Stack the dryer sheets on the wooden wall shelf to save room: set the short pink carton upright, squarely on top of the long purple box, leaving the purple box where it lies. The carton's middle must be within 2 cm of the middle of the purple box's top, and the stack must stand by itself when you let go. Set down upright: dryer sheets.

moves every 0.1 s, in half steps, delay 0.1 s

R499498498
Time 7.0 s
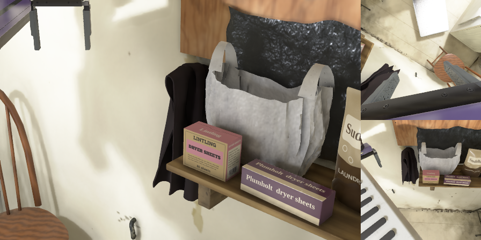C523 R428575536500600500400500492110e356540566

R510502493497498499500
R529508486495492498495
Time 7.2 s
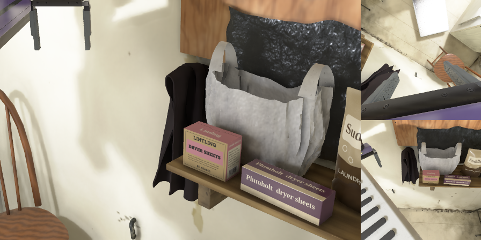C523 R428575536500600500400500492110e356540566

R553516475491486495500
R575524466488482492496
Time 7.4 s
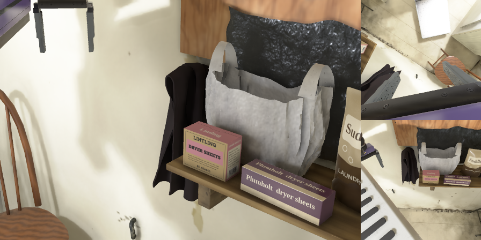C523 R433577534501600497401501488105e358540566

R588530462485480491500
R596532459485476489496e568530512
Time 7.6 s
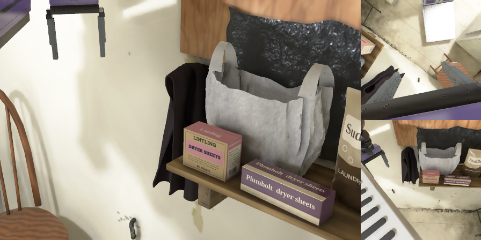C523 R442580531504600492402503480101e363540566

R599534456484476487500e574546516
R599534456484476487497e570544511
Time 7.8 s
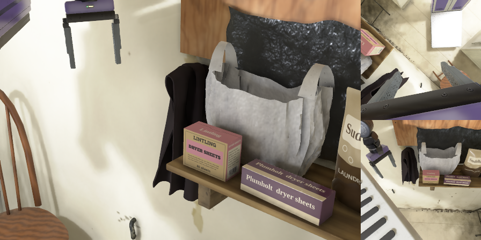C523 R452584526509599487404505471097e370543567

R599532458484476487500e568542506
R598532458484476487496
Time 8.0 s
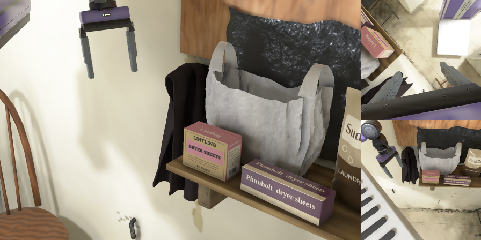C523 R463588522515597482408507462094e379548568

R599534458482476488500
R599532458482476488495
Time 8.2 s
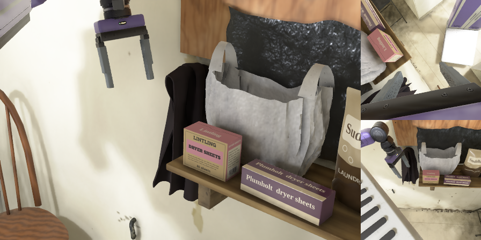C523 R474592517520595477412508454090e386552568

R596530459484474487500
R591530463483472486497
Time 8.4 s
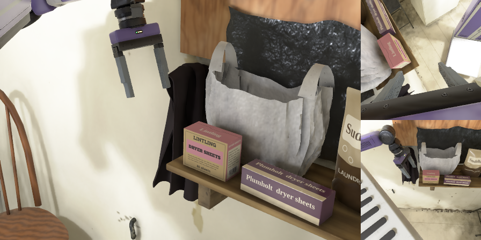C523 R485596513526593473417507445085e392555567

R583528471481472486500
R576528479482474488500
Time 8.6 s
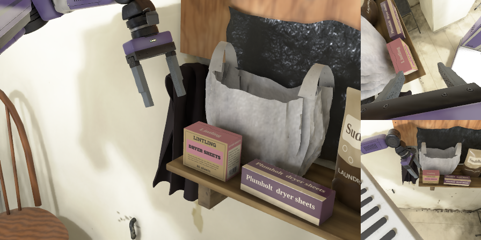C523 R495599509533590470423507436082e397557566

R573534488485478489500
R574544501489482489500
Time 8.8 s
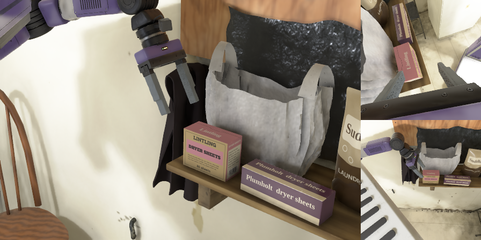C523 R503603507539586468430505429082e401561566

R560544509492486492500
R537534515493490494500
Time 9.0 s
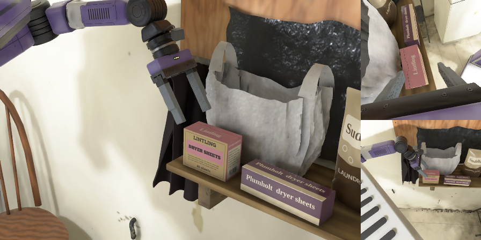C523 R513609508544584467435504424082e406567565

R517518514496492495500
R506504508498496496500
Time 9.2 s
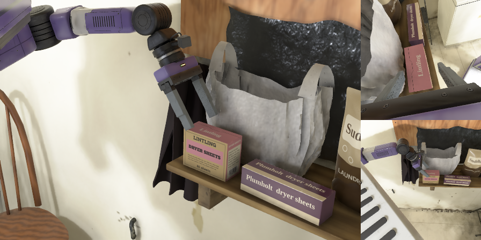C523 R515612510546582467437503422082e406568566

hold
hold
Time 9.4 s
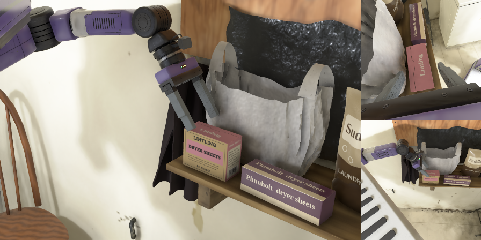C523 R515612510547582467438504422082e406569566

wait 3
R497494497
hold
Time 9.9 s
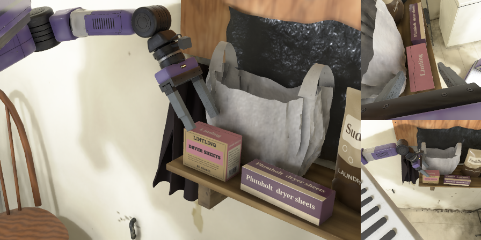C523 R515612510547582467438504422082e406569566

hold
R499500498
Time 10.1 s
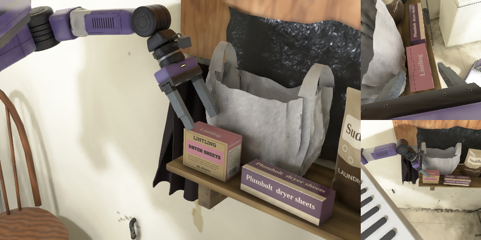C523 R515612510547582467438504422082e406569566

R508508494
R517518488
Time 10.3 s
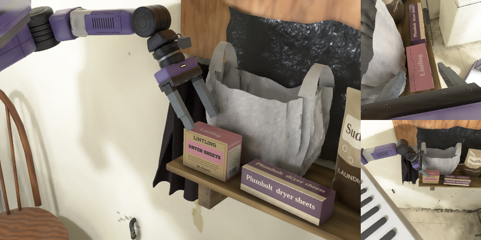C523 R515612510547582467438504422082e406569566

R522528484
R521536482500502500497
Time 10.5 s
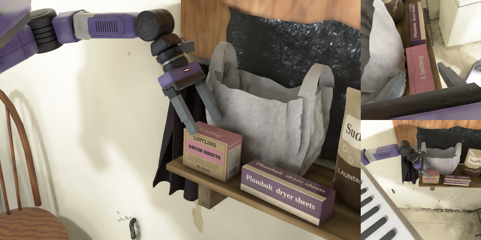C523 R518615509547582467438504422082e408570565

R519534483
R514530487500500500500
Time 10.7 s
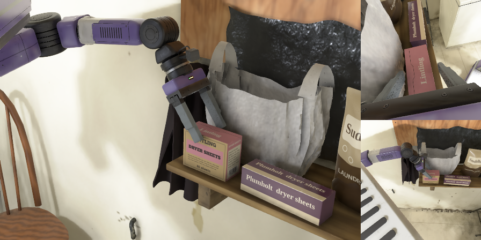C523 R520619507546582466437503422079e410572564

R512524486500500500497
R509520490
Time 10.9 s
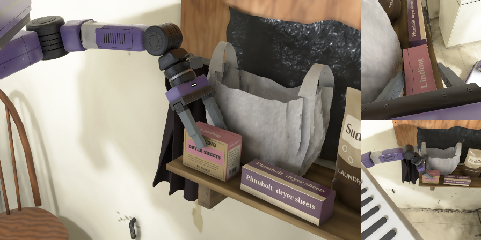C523 R522623506546582466437503422076e412574563

R504512494500500500497
hold
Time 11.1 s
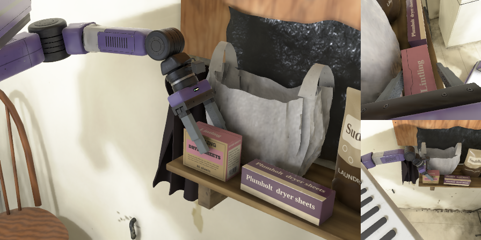C523 R523625505546582466437503422073e414576563

R497496499500498500497
R497496499
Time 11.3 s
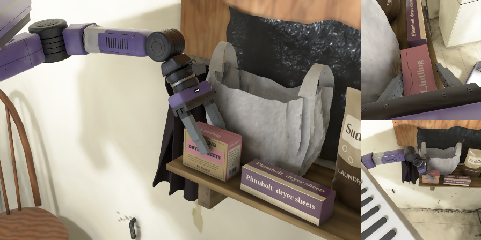C523 R523625505546582466437503422070e414576562

R499496498500500500497
hold
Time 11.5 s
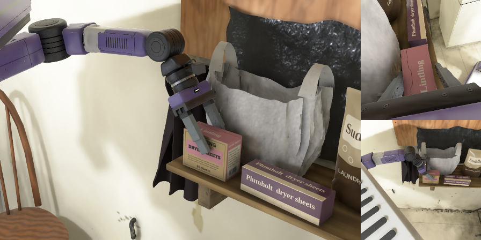C523 R523625505546582466438503422067e414576563

R497498499502500499497
R497498499
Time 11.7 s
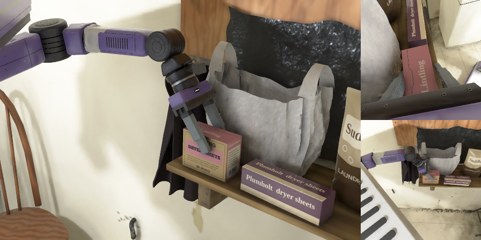C523 R523625504546582466437503422064e414576562

R497496499500500500497
hold
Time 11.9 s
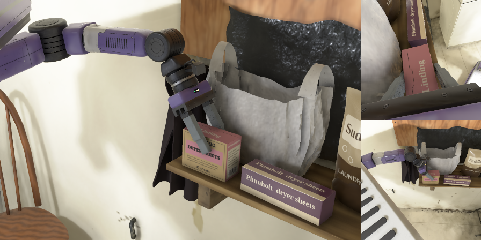C523 R523625505546582467437504422061e414576562

R499498498500500500497
hold
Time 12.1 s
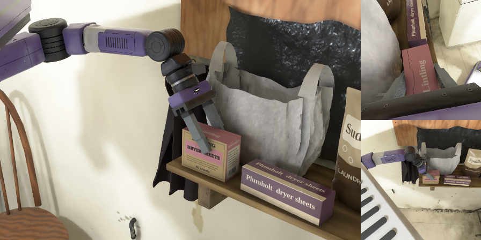C523 R523625505546582466437503422060e414576562

R497496499
R497486499
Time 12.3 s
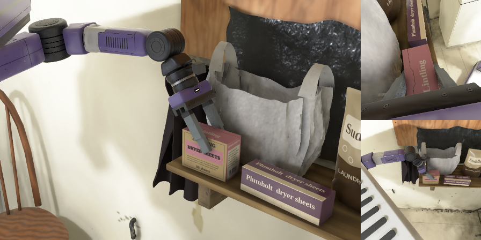C523 R523625504546582466437503422060e414576562

R497472497500500500497
R496450495
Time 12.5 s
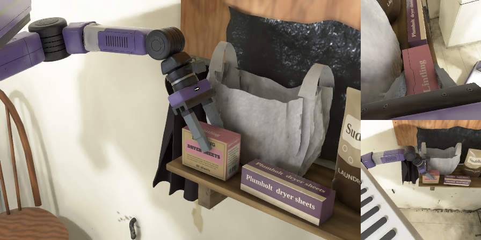C523 R523623505546582466437503422059e414575562

R496432491
R502422484
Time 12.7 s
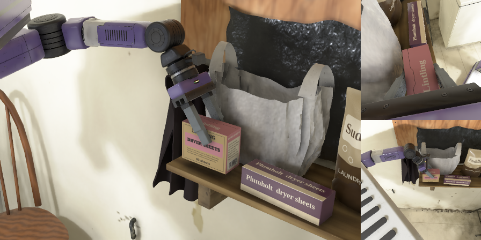C523 R523618504546582466437503422059e414573562

R510424478500502500500
R517444478498504501500
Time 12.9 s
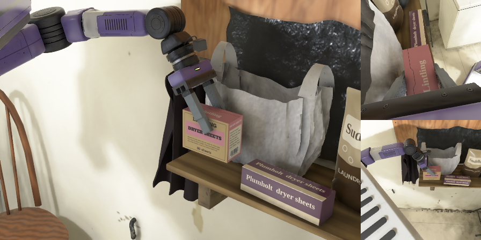C523 R524607502546582466437503422059e416566559

R516466480
R511482489
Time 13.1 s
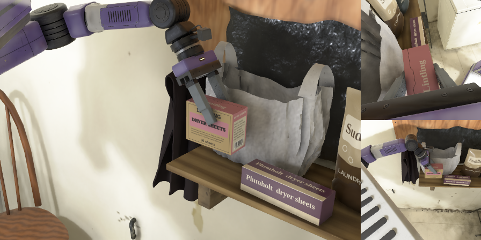C523 R525605500545582465436502423059e417565558

R502492495
hold
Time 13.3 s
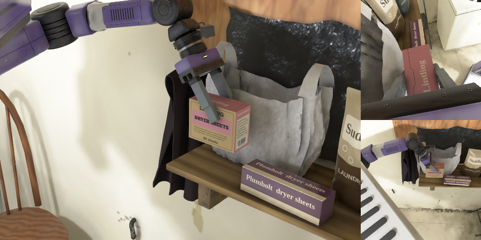C523 R526603499545582465436502423059e419565556

hold
R511496489
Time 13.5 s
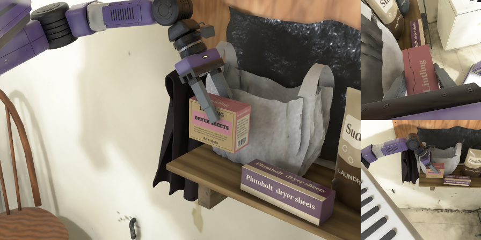C523 R526603499545582465436502423059e419565556

R526496474500502500500
R544498455
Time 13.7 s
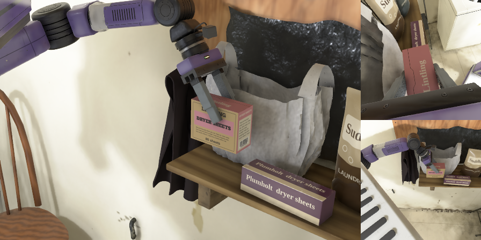C523 R528603497545582465436502423059e420565555

R557498445500502500500
R567496437
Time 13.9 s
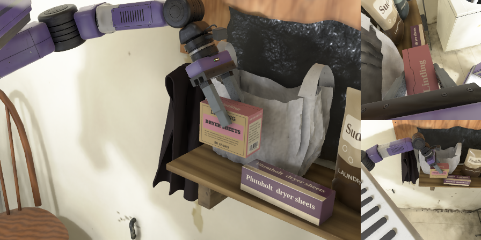C523 R534604492544582464435502424059e425565551

R570496435497502499500
R572496434497502499500
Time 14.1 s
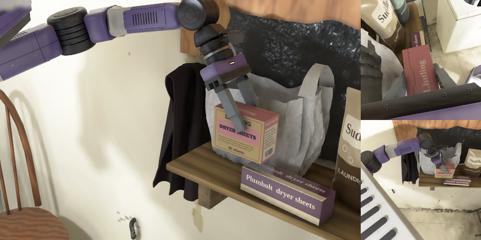C523 R542603485544582463434501425059e433565543

R570496435500502500500
R565502438500502500500
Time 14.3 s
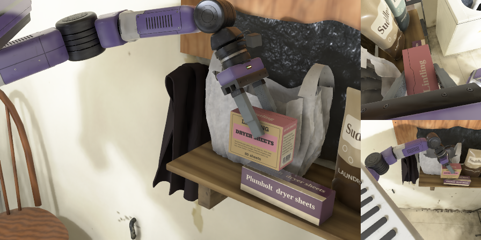C523 R550603478543582462433500425059e440566534

R557510445499502498500
R537520465
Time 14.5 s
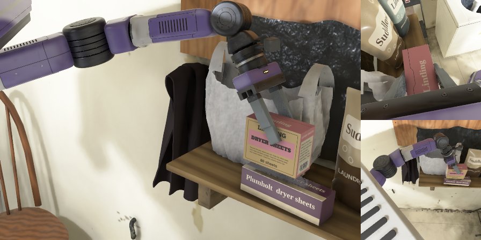C523 R557604472542582461433500426059e447567522

R517524484
R506522498
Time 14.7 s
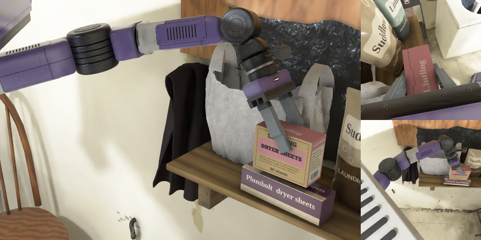C523 R561607469542582461432500426059e450569514

R499516498
R497506499
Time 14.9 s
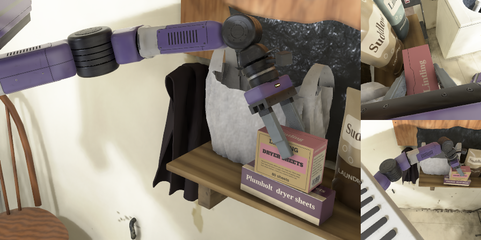C523 R561610468543582461432500426059e451570514

hold
hold
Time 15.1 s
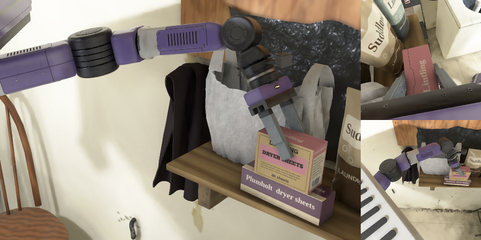C523 R561610468543582461433500426059e451571515

R497502499500500500523
hold
hold
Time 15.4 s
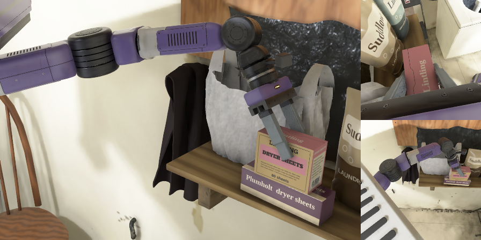C523 R561610468543582461433500426059e451571515

hold
R494486501
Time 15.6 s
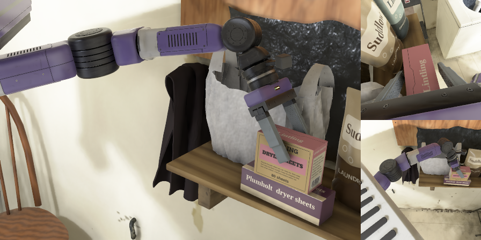C523 R561611468543582461433500426082e451571515

R490470507
R483450512
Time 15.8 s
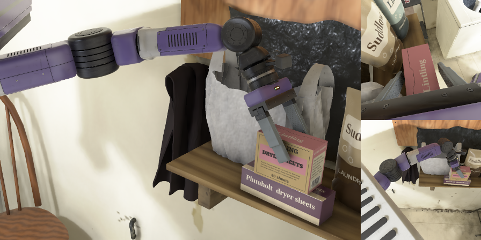C523 R561610468543582461433500426082e451571515

R477430517
R465420510
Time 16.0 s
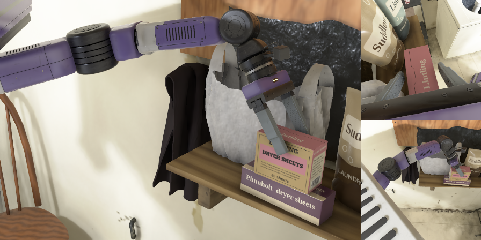C523 R560605470543582461433500426082e449568516

R449422493
R440434476
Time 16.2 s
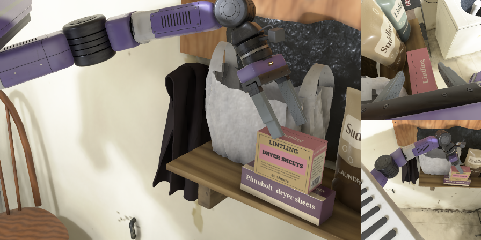C523 R555595471543581461433500426082e446561521

R435450460
R443468459
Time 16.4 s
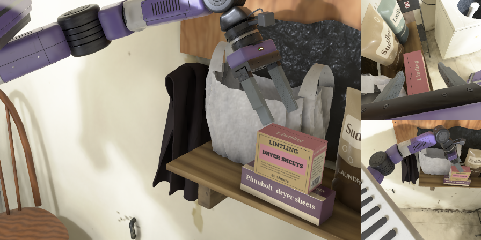C523 R550589469543581461433500426082e444559523

R458478468
R474486481
